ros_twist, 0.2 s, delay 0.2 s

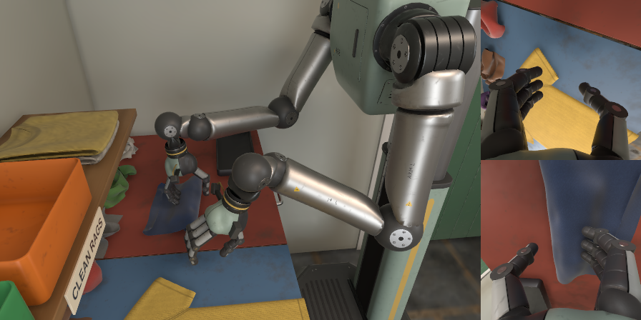R 549 -27 847, -14 1 -99, 99 -4 -14, 71, tips 0 -47 145, 23 41 146, 0 41 146, -23 41 146. L 488 261 903, 42 -1 -91, -88 -27 -40, 59, tips 0 39 145, 23 -37 147, 0 -37 146, -23 -38 147. Base. Camera 444 830 1511, -5 -84 -54, -100 7 -3

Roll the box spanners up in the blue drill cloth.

right_twist: {linear: {x: -0.005, y: 0.002, z: -0.024}, angular: {x: 0.01, y: 0.11, z: 0.00}}
right_gripper: {position: 0.060}
right_thumb: {thumb_x: 0.000, thumb_y: 0.014, thumb_z: 0.000}
right_index: {index_x: 0.000, index_y: 0.000, index_z: 0.000}
right_middle: {middle_x: 0.000, middle_y: 0.000, middle_z: 0.000}
right_ring: {ring_x: 0.000, ring_y: 0.000, ring_z: 0.000}
left_twist: {linear: {x: 0.000, y: 0.000, z: 0.000}, angular: {x: 0.00, y: 0.00, z: 0.00}}
left_gripper: {position: 0.060}
left_thumb: {thumb_x: 0.000, thumb_y: 0.000, thumb_z: 0.000}
left_index: {index_x: 0.000, index_y: 0.000, index_z: 0.000}
left_middle: {middle_x: 0.000, middle_y: 0.000, middle_z: 0.000}
left_ring: {ring_x: 0.000, ring_y: 0.000, ring_z: 0.000}
cmd_vel: {linear: {x: 0.000, y: 0.000}, angular: {z: 0.00}}
